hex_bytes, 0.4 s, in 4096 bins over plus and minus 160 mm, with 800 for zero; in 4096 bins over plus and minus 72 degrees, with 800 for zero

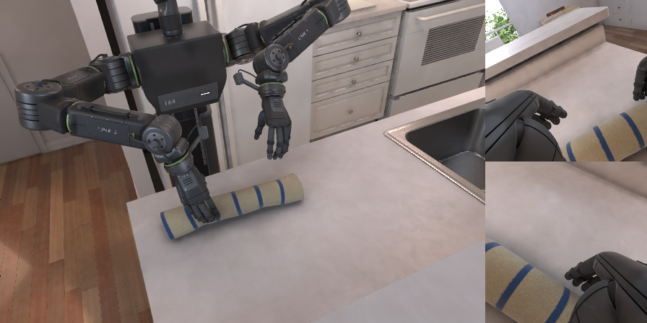R -128 578 624, 17 88 43, 33 36 -87, 80, tips 13 -7 104, 18 86 105, 3 86 105, -11 86 102, -23 82 89. L 11 495 716, -30 95 -11, -36 0 93, 81, tips 12 7 104, 18 -86 105, 4 -86 105, -10 -86 102, -23 -83 89. Base. Camera 643, -5 60 80, 100 8 0

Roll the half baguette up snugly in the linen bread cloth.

7905FD5496888027860008008008008008008008008008008008008008008008008028057FD80080080000F800800800800800800800800800800800800800800800800800800
